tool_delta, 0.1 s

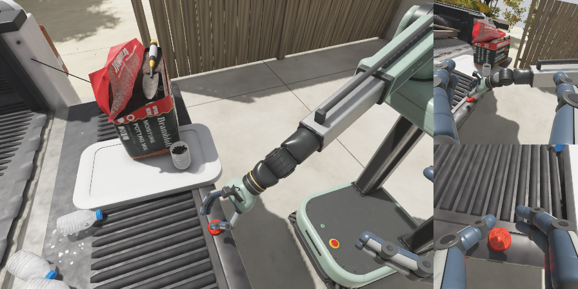R -44 610 297, -72 66 -23, -46 -19 87, 26, tips 0 -22 146, 12 21 147, -12 21 147. L 238 300 153, -58 7 81, 80 -15 58, 126, tips 0 75 145, 12 -74 147, -12 -74 147. Camera 684, -3 73 68, 100 5 0

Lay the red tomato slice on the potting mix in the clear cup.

R488492521499502499501t500500500i500500500m500500500 L500500500
